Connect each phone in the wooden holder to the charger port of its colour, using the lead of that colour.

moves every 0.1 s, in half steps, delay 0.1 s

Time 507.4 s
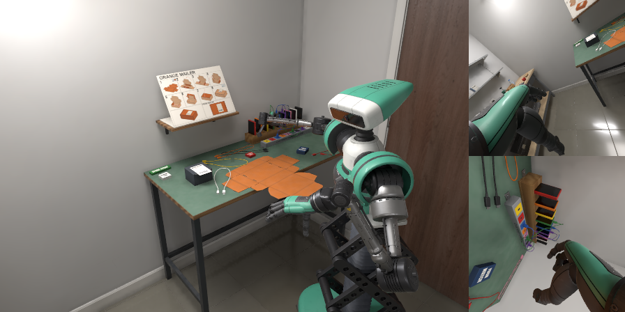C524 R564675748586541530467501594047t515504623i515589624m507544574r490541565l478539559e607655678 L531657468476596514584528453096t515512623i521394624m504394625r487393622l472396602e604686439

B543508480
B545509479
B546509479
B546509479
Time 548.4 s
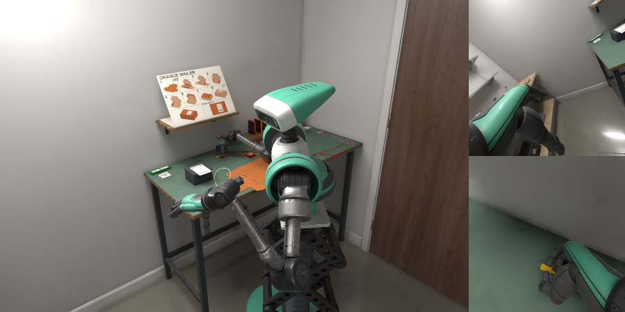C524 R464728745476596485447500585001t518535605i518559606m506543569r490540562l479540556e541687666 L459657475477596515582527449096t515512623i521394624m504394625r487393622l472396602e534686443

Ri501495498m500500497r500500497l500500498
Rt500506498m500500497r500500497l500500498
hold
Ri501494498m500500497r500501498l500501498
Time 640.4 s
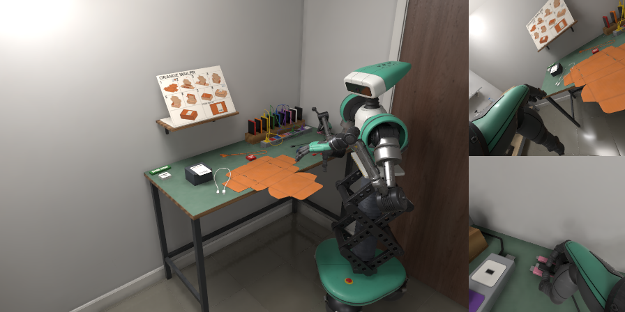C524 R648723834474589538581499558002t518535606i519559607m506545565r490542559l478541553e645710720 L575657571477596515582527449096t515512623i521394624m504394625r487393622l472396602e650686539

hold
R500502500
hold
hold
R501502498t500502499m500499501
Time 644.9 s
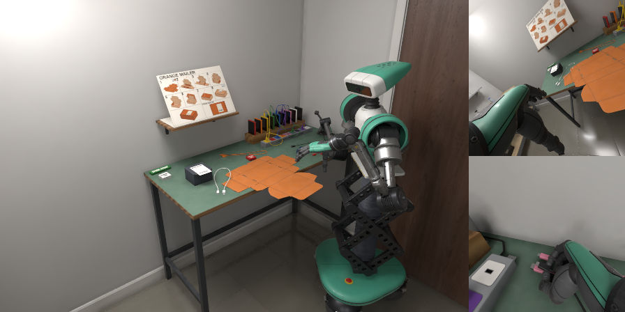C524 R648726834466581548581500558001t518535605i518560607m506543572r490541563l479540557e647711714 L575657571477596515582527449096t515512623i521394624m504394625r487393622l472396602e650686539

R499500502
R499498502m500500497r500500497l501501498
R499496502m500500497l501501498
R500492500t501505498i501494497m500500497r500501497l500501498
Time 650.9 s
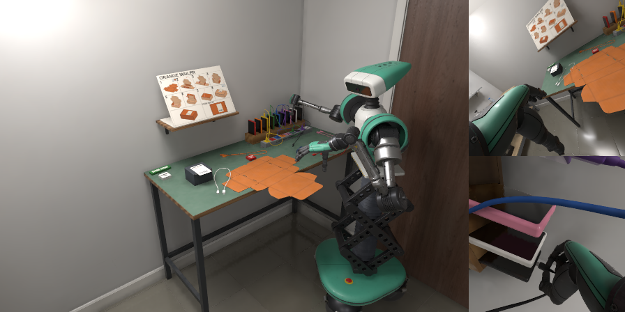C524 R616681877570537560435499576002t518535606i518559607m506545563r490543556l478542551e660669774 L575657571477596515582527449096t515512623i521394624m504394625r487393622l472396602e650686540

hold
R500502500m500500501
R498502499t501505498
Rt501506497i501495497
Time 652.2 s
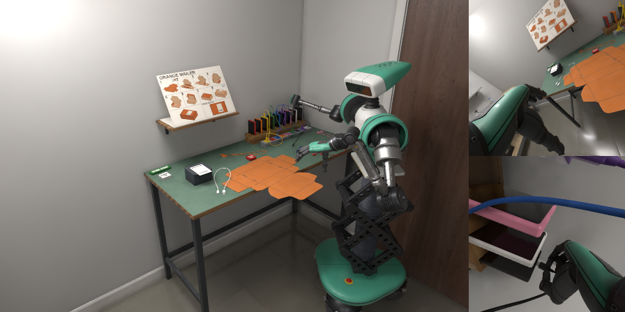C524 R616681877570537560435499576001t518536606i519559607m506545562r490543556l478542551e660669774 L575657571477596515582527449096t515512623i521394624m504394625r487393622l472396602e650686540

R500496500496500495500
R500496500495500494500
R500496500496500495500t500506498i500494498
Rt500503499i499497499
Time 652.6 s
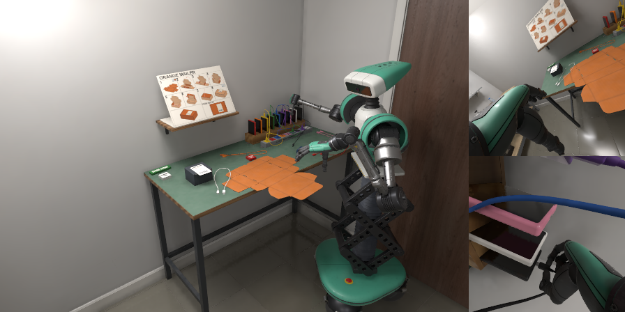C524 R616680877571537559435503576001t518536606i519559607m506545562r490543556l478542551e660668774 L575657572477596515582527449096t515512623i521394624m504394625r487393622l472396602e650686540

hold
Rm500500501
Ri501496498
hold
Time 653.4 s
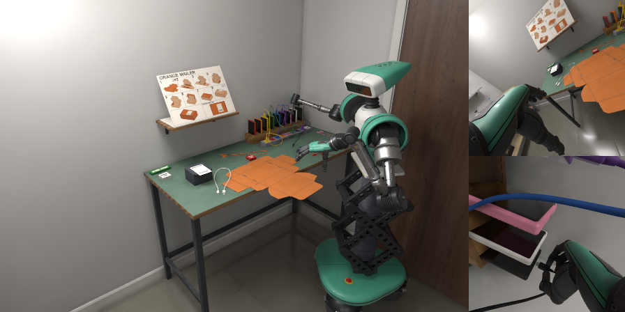C524 R616680877572536559435504576002t518536606i518559608m506545563r490543556l478542551e659668774 L575657571477596515582527449096t515512623i521394624m504394625r487393622l472396602e650686540

R500506500
hold
R502504501
R500502500t501505498i501495498
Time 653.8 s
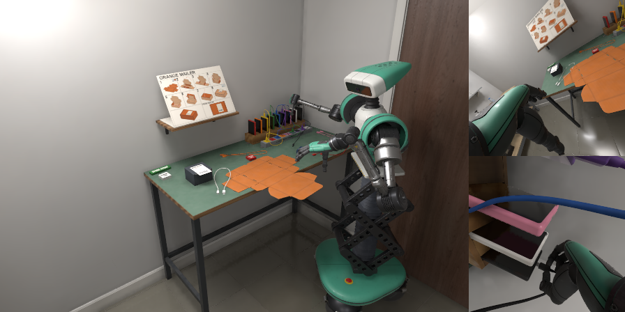C524 R616681877572537559435504576002t517536606i518559608m506545563r490543556l478542551e659669774 L575657571477596515582527449096t515512623i521394624m504394625r487393622l472396602e650686540

R498502499t501506497i501494497
Rt501507497i501493497
R502502501t501508496i501492496m500500499
hold
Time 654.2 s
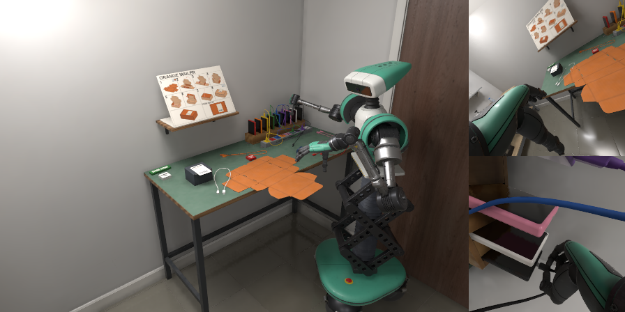C524 R616681877572537559435504576001t517536606i518559608m506545563r490543556l478542551e659669774 L575657571477596515582527449096t515512623i521394624m504394625r487393622l472396602e650686540

Rt502509496i502491496
hold
hold
R500504500t502513492i502487492m500500501
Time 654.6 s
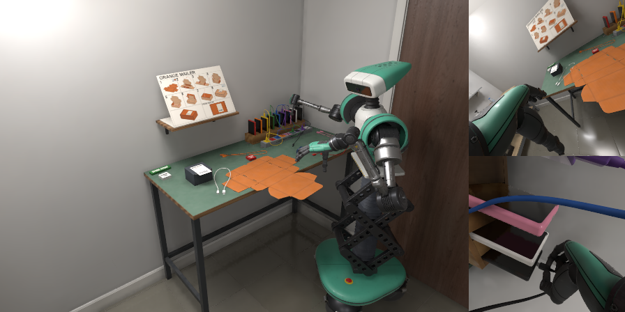C524 R616681877572537559435504576001t517536606i519559608m506545562r490543556l478542551e659669774 L575657571477596515582527449096t515512623i521394624m504394625r487393622l472396602e650686540

R500506500t503518489i503482489
R500508500
R499510502t503518489
R500512503m500500499
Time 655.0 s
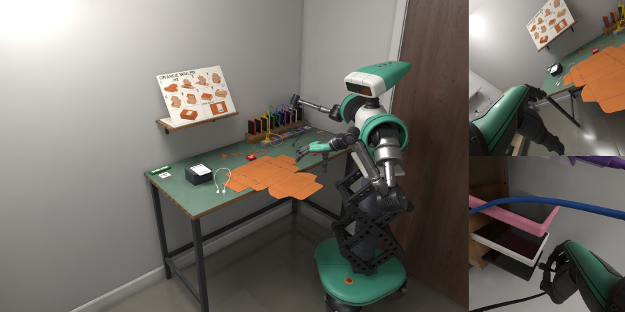C524 R616681877572537559435503576000t517537605i519558607m506545563r490543556l478542551e659669774 L575657571477596515582527449096t515512623i521394624m504394625r487393622l472396602e650686540

R502512501
hold
hold
hold
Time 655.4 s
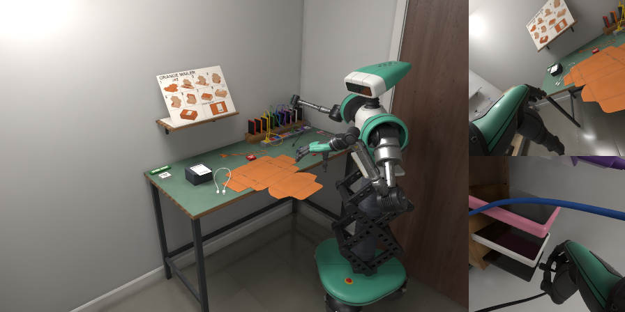C524 R616682877572537560435503576000t516537605i519559607m506545562r490543556l478542551e659669774 L575657571477596515582527449096t515512623i521394624m504394625r487393622l472396602e650686540

R500512503t505523484i505478484
R500516503t505525483i505477483
R502518501
R502520501
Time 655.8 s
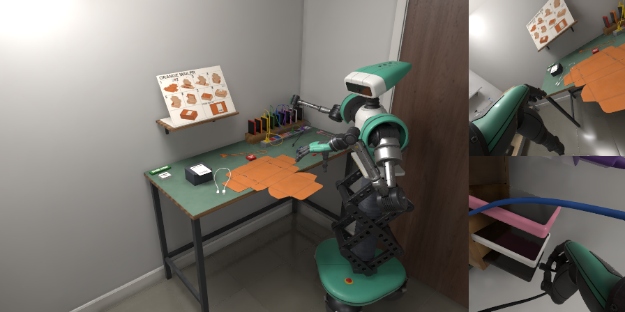C524 R616682877572536560435503576000t515537605i518559607m506545562r490543556l478542551e659669774 L575657571477596515582528449096t515512623i521394624m504394625r487393622l472396602e650686540

R500522503
R500524503
hold
hold
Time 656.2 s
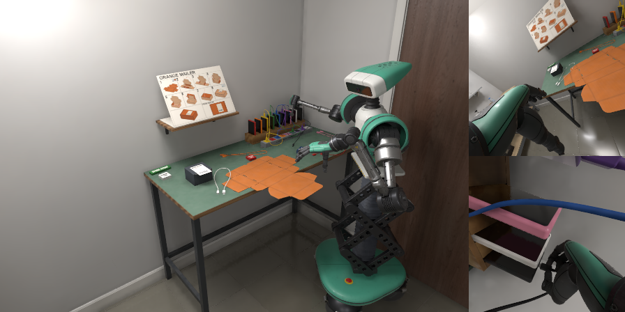C524 R616682877571536560435502576000t514538605i518559607m506545562r490543556l478542551e659669774 L575657571477596515582528449096t515512623i521394624m504394625r487393622l472396602e650686540

hold
R504524501
hold
R504526498
R504528498
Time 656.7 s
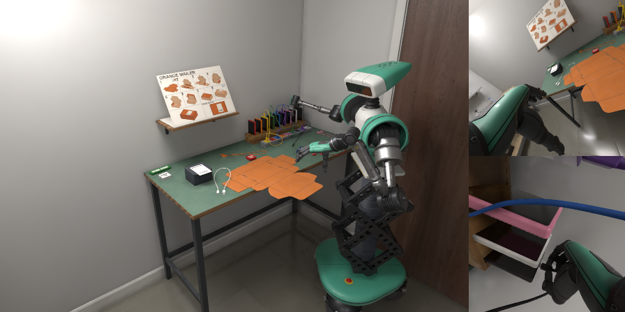C524 R616682877571536560435502576000t513538605i518559607m506545562r490543556l478542551e660670774 L575657571477596515582528449096t515512623i521394624m504394625r487393622l472396602e650686540

R504530501
R503532502
hold
hold
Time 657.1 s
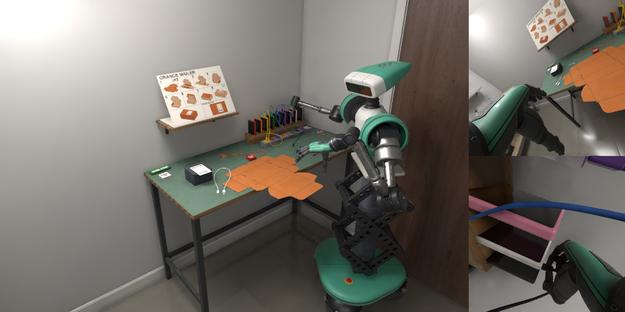C524 R616684877571537560435502576000t513539604i518559607m506545562r490543556l478542551e660670774 L575657571477596515582528449096t515512623i521394624m504394625r487393622l472396602e650686540

R506524499502500501500
R506524499506500505500
R506524499508502506500e517510498
R506526499506502505500
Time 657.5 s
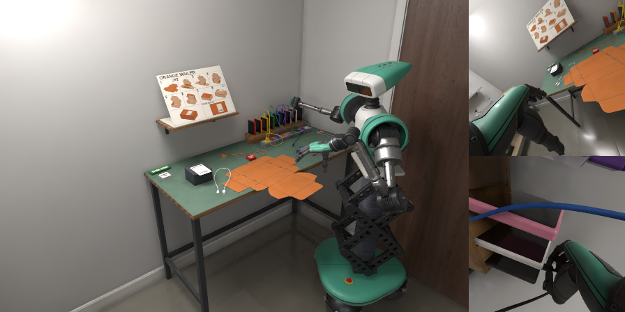C524 R616684876570536562435495576000t513539604i518559607m506545562r490543556l478542551e662671774 L575657571477596515582528449096t515512623i521394624m504394625r487393622l472396602e650686540

R504526501
R504528501498500499500
hold
R504528501
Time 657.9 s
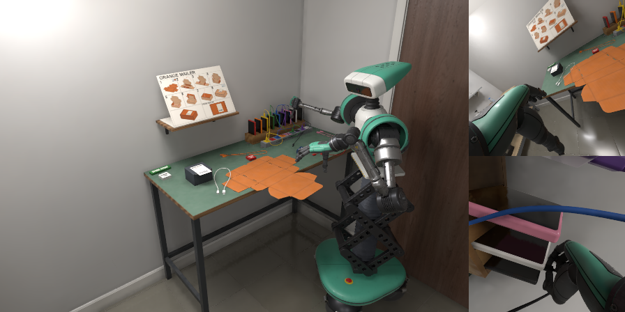C524 R616684876569536563436492576000t512539604i518559607m506545562r490543556l478542551e662672773 L575657571477596515582528449096t515512623i521394624m504394625r487393622l472396602e650686539

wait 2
R503522502492500494500t508520487i505478485
R502516504487500490500t508518489i505480487
R502510504487500488500t507517490i504481489
R499504504487500488500t507516491i504482490
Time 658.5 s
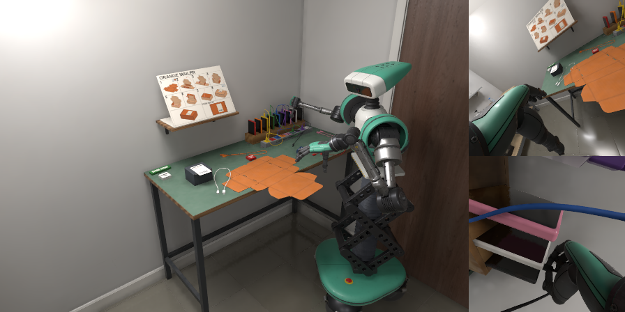C524 R616684876571536561435499576000t514538605i518559607m506545562r490543556l478542551e661670774 L575657571477596515582528449096t515512623i521394624m504394625r487393622l472396602e650686539

R499500504487500490500t506516491i504483490
R499496504489500492500t505516491i503484491
Rt504515491
hold
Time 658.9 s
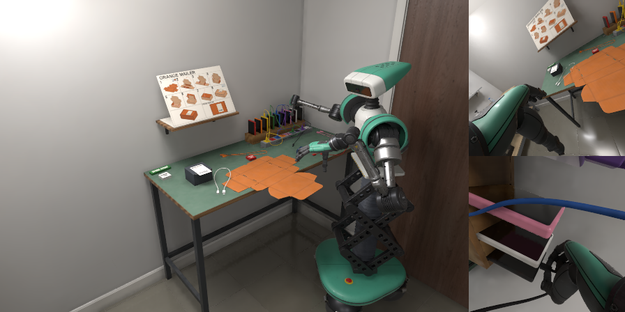C524 R616683877573537558436507576000t516537605i519559608m506545562r490543556l478542551e659668775 L575657571477596515582527449096t515512623i521394624m504394625r487393622l472396602e650686539

Rt503513493i502486492
Rt503515492i502485491
hold
Rt503513493i502487492
Rt503509496i502491496l500500499
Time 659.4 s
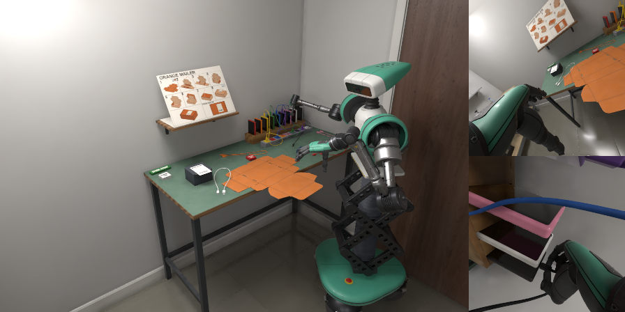C524 R616683877573537558435508576000t516537605i518559608m506545562r490543556l478542551e659668775 L575657571477596515582527449096t515512623i521394624m504394625r487393622l472396602e650686539

R500502500t502506498i501493497
Rt502508497i500491496
Rt502507497i500492496
Rt502509496i501491495
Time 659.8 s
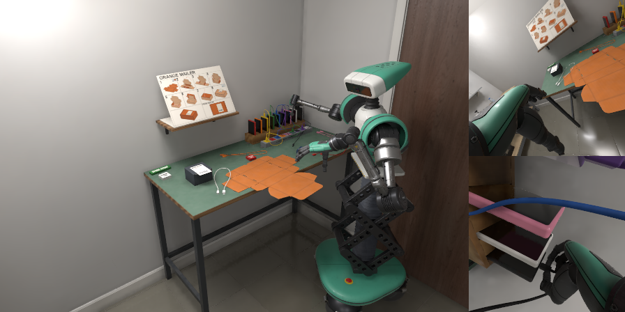C524 R616683877573537558435508576001t516536606i518559608m506545562r490543556l478542550e659668775 L575657571477596515582527449096t515512623i521394624m504394625r487393622l472396602e650686539

Rt502510495i502490495
Rt502508496i502492495m500500501r500500501l500500501
Rt501500499i500500498m500499505r500499502l501499503
Rt501491500i498508499m500498510r500498505l501498507
Rt501489502i498511500m500500508r500497509l501498505
Rt501487502i499511500m500500506l500499503
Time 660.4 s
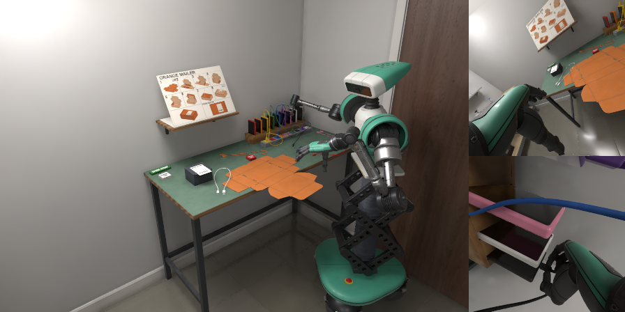C524 R616683877573537558436508576006t517532606i518563607m506543569r490542559l479540555e659668775 L575657571477596515582527449096t515512623i521394624m504394625r487393622l472396602e650686539

Rt500493501i499506501m500500504l500500502
Rt500497499i500502500
Rm500500501r500500501
Rl500500502
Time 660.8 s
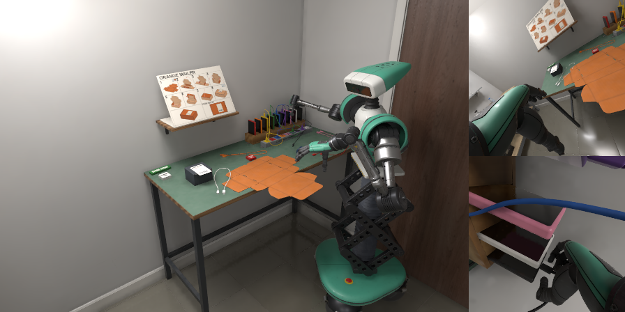C524 R616683877573537558436508576019t517523607i517571608m506544574r490540565l478540558e659668775 L575657571477596515582527449096t515512623i521394624m504394625r487393622l472396602e650686539

hold
R500498500
Rl501499501
R494494495
R482490487
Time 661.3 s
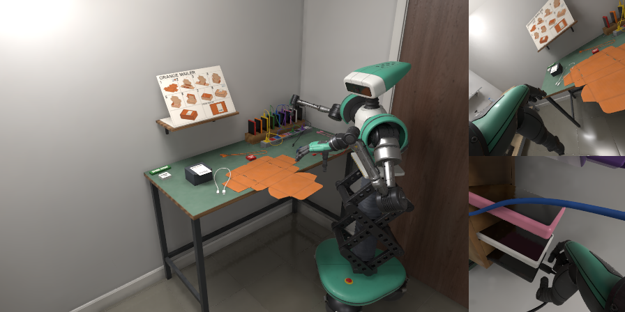C524 R616683877573537558436508576019t517523606i517571607m506544574r490540566l479539560e659668775 L575657571477596515582527449096t515512623i521394624m504394625r487393622l472396602e650686539

R470478470502504504500t499494500i499506500
R460460453503508510500t498489506i498511506
R467452430504508511500t498485513i498516514
R486458409503506510500t500486516i499511515
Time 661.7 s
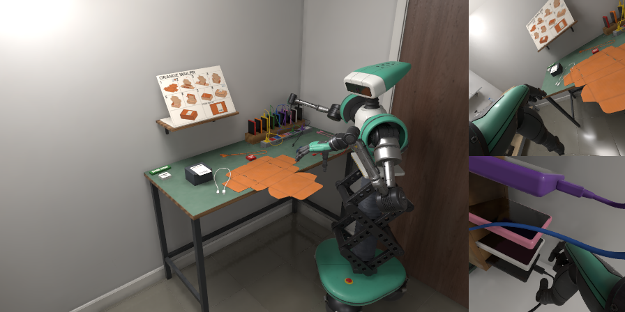C524 R609677869573539556438504578030t516516609i516579611m506544574r490540566l479539560e657668774 L575657572477596515582527449096t515512623i521394624m504394625r487393622l472396602e650686539

R506474392498504509500t499491511i500505509
R523488382493502510500i500502503
R533500380486498512500
R535506381478494516500
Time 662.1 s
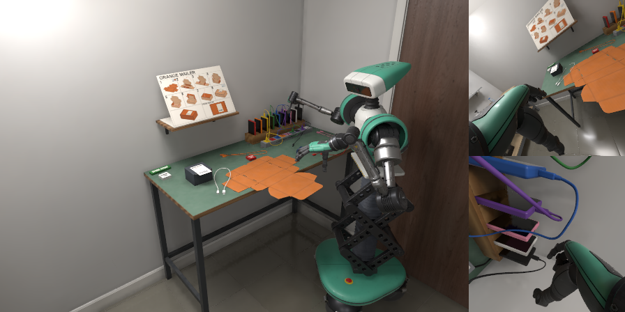C524 R611672846570545555438501579047t515504623i515588624m506544574r490540566l479539560e666678770 L575657571477596515582527449096t515512623i521394624m504394625r487393622l472396602e650686539

R525510391471490518500
R508516406464486521500
R491524426459480522500
R478530443455474524500
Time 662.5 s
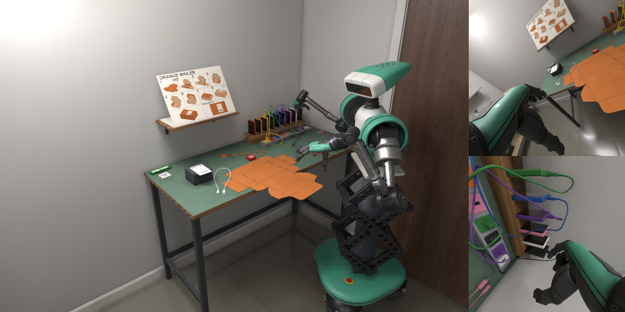C524 R614676825557566549430507571047t515504623i515589624m506544574r490540566l479539560e668689763 L575657571477596515582527449096t515512623i521394624m504394625r487393622l472396602e650686539

R470530450455472526500
R470530450454476528500
R474530448453480530500
R475532446452484531500
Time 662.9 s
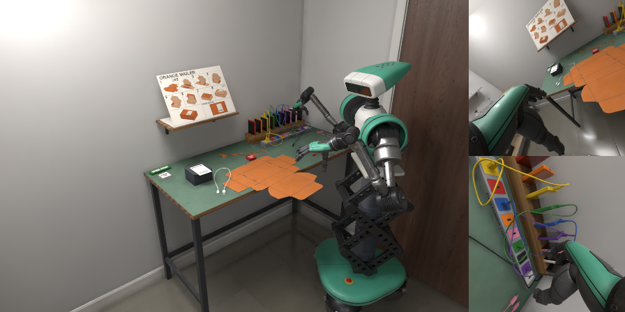C524 R607683813534588532417513554047t515504623i515589624m506544574r490540566l479539560e662695756 L575657571477596515582527449096t515512623i521394624m504394625r487393622l472396602e650686539

R476532445452486534500e475526464
R479532444452490534500e496520472
R482530447452494534500e518518479
R485532446450498533500e533518480
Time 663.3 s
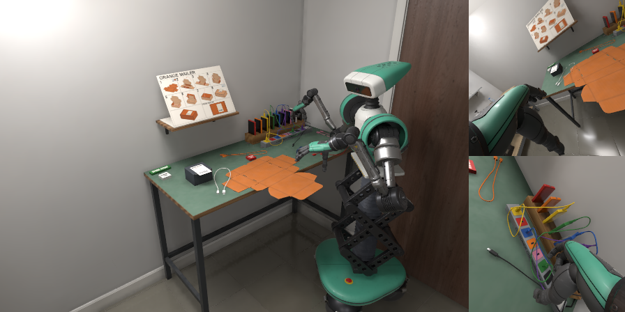C524 R601690800509600501409508542047t515504623i515589624m506544574r490540566l479539560e660700750 L575657571477596515582527449096t515512623i521394624m504394625r487393622l472396602e650686539

R487534450452500531500e539520474
R486538455456502529500e540520467
R488550469465502524500e532522464
R488564489480502513500
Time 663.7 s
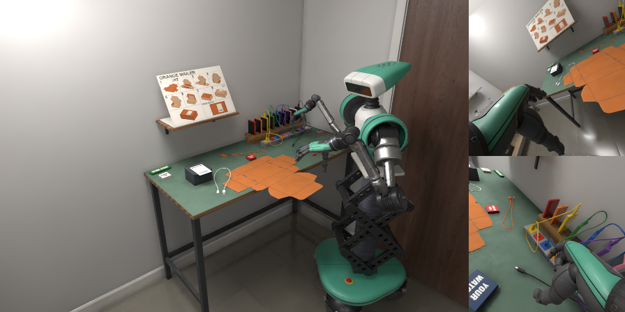C524 R597698788488594468408501540047t515504623i515589624m506544574r490540566l479539560e668704744 L575657571477596515582527449096t515512623i521394624m504394625r487393622l472396602e650686540

R489578504491500506500
R488582513
R490574513
R493556510
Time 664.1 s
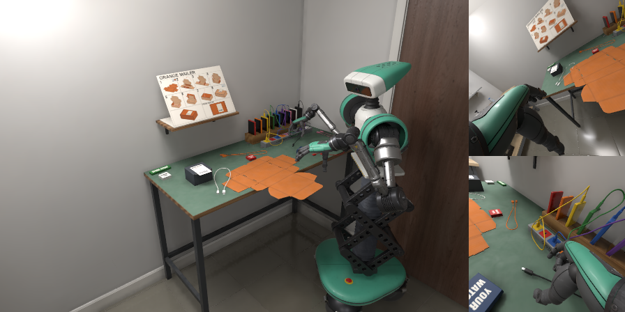C524 R595714789484591462408500540047t515504623i515589624m506544574r490540566l479539560e669707739 L575657571477596515582527449096t515512623i521394624m504394625r487393622l472396602e650686539

R496534505
R499514502
hold
hold
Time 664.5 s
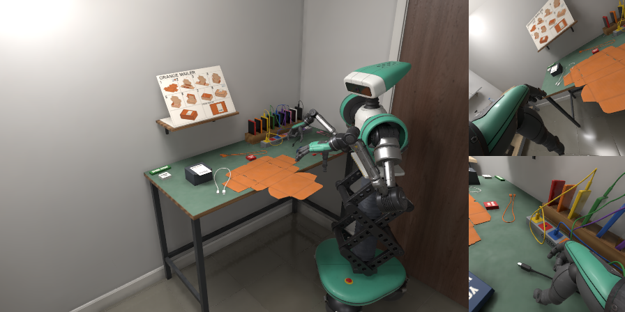C524 R594720790484591462408500540047t515504623i515589624m506544574r490540566l479539560e670707737 L575657571477596515582527449096t515512623i521394624m504394625r487393622l472396602e650686539

hold
hold
hold
R500498500
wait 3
R488492489504504505500
R477488478506508512500
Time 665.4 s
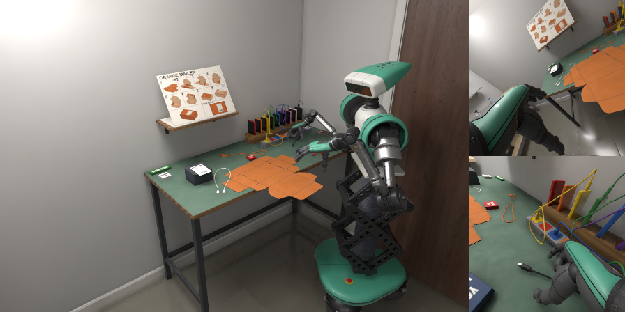C524 R593719789482591463409499541047t515504623i515589624m506544574r490540566l479539560e670708737 L575657572477596515582527449096t515512623i521394624m504394625r487393622l472396602e650686539

R468484469510508517500
R467484468510508517500
R472492474506508515500
R479502482504506511500e508506476
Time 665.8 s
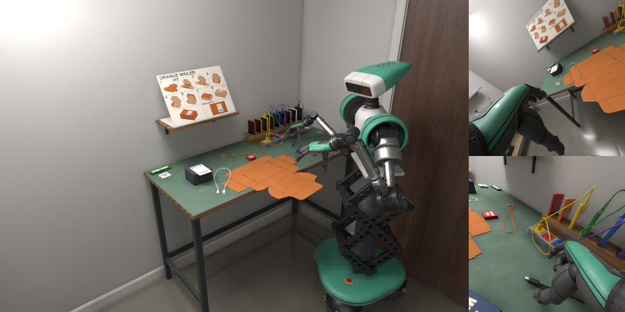C524 R586716783470591470413486546047t515504623i515589624m506544574r490540566l479539560e669711728 L575657571477596515582527449096t515512623i521394624m504394625r487393622l472396602e650686539

R489510492e519500492
R494514498e519498502
R494510505e507498508
R487504508
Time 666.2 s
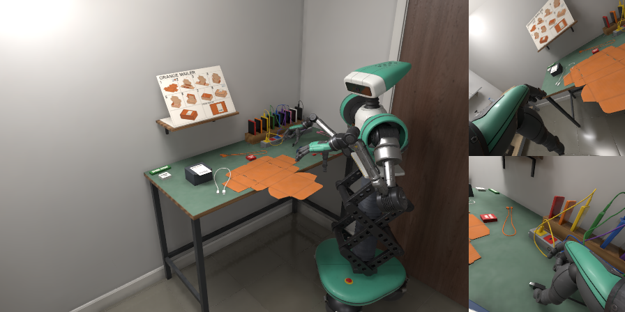C524 R584719783467590472413483547047t515504623i515589624m506544574r490540566l479539560e672711728 L575657571477596515582527449096t515512623i521394624m504394625r487393622l472396602e650686540

R480500510
R480500510
R486500509
R494496505
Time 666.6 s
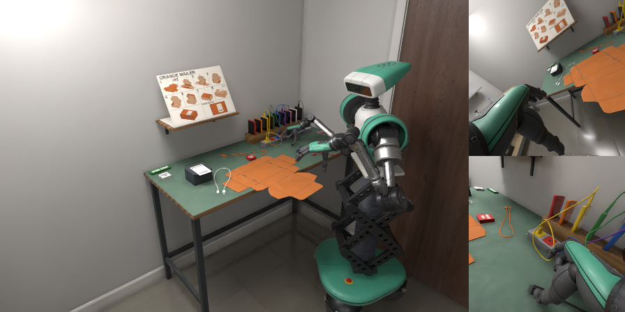C524 R580719785467590472413483547047t515504623i515589624m506544574r490540566l479539560e669710730 L575657571477596515582527449096t515512623i521394624m504394625r487393622l472396602e650686539

R499486502
R504476501
R517480508496500495500
R530492513494500488500
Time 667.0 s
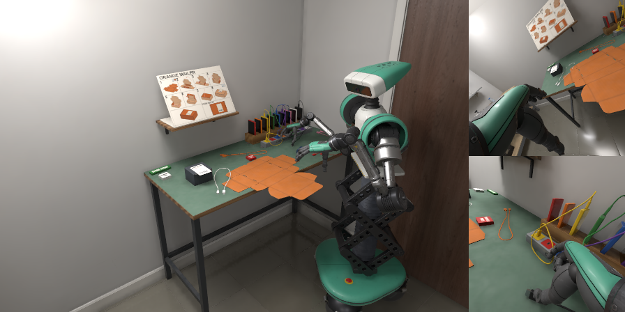C524 R582716785468590471413485547047t515504623i515589624m506544574r490540566l479539560e669709732 L575657571477596515582527449096t515512623i521394624m504394625r487393622l472396602e650686539

R541504516492500487500
R544508515491500486500
R539508514492500487500
R532508511494500488500
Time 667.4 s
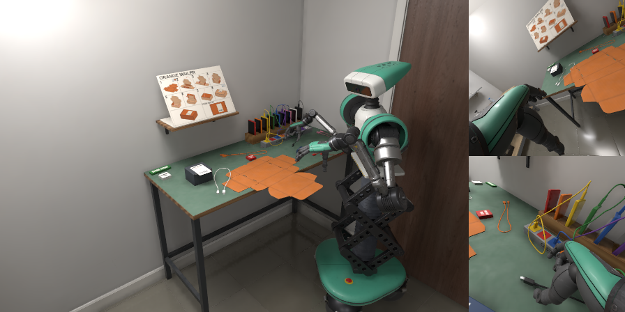C524 R590717788477591466412496548047t515504623i515589624m506544574r490540566l479539560e672708736 L575657571477596515582527449096t515512623i521394624m504394625r487393622l472396602e650686539

R517504508
hold
hold
hold
R504496481498500493500
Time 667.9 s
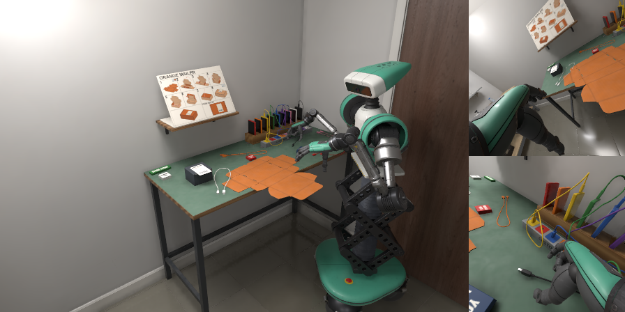C524 R593717789480591465412499548047t515504623i515589624m506544574r490540566l479539560e673707737 L575657571477596515582527449096t515512623i521394624m504394625r487393622l472396602e650686539

R508494463492500487500
R510492453490500483500
R512494451490502483500
R510500460494502485500
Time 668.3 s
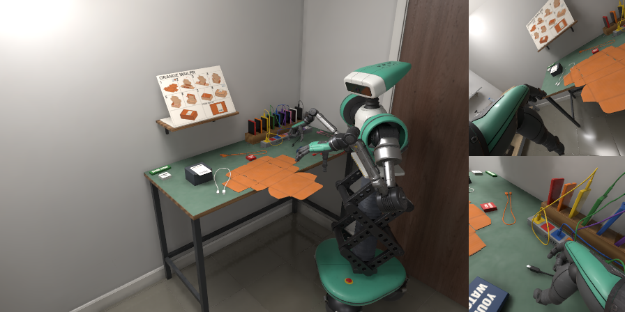C524 R595716782488591460413510548047t515504623i515589624m506544574r490540566l479539560e674707736 L575657571477596515582527449096t515512623i521394624m504394625r487393622l472396602e650686539

R508508473494500491500
R502512487496498495500
R502514494
R508510496
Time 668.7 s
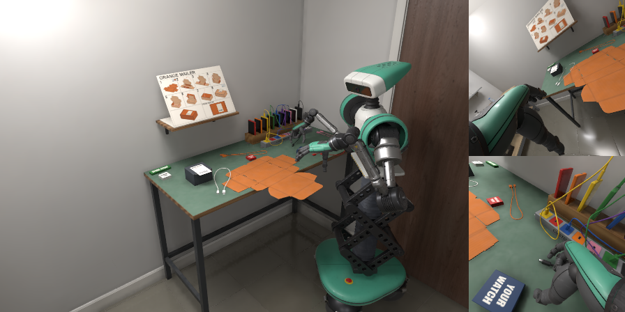C524 R596718776494590457414517548047t515504623i515589624m506544574r490540566l479539560e675708735 L575657571477596515582527449096t515512623i521394624m504394625r487393622l472396602e650686539

R515504494
R519500492
R520500490
R517500490
